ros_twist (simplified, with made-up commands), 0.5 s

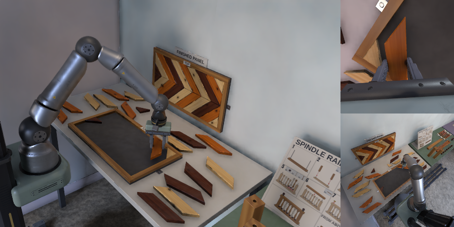R 496 -221 44, 0 0 -100, -69 72 0, 43. Base. Camera -322 -1102 888, 62 62 -49, 73 -68 6

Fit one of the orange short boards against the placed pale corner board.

twist: {linear: {x: 0.002, y: -0.011, z: -0.017}, angular: {x: 0.00, y: 0.00, z: 0.00}}
gripper: {position: 0.033}
cmd_vel: {linear: {x: 0.000, y: 0.000}, angular: {z: 0.000}}
